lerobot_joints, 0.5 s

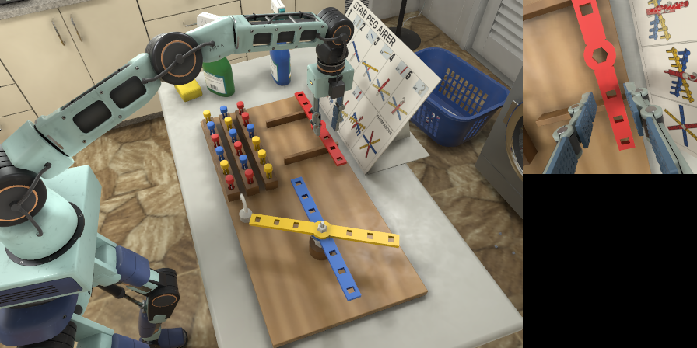R joints -30 72 -29 35 28 77 96, 675 257 93, -1 0 -100, 99 12 -1, 40. Torso joints 398. Base. Camera 419 -509 843, 6 65 -76, 98 -18 -8
{"j1.pos": -29.8, "j2.pos": 72.1, "j3.pos": -28.7, "j4.pos": 35.3, "j5.pos": 28.4, "j6.pos": 77.1, "j7.pos": 96.2, "grip.pos": 29, "t1.pos": 397.8, "forward.pos": 0.0, "left.pos": 0.0, "turn_left.pos": 0.0}

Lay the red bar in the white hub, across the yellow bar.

{"j1.pos": -30.0, "j2.pos": 73.5, "j3.pos": -28.2, "j4.pos": 36.9, "j5.pos": 28.6, "j6.pos": 74.2, "j7.pos": 95.7, "grip.pos": 29, "t1.pos": 397.8, "forward.pos": 0.0, "left.pos": 0.1, "turn_left.pos": 0.0}
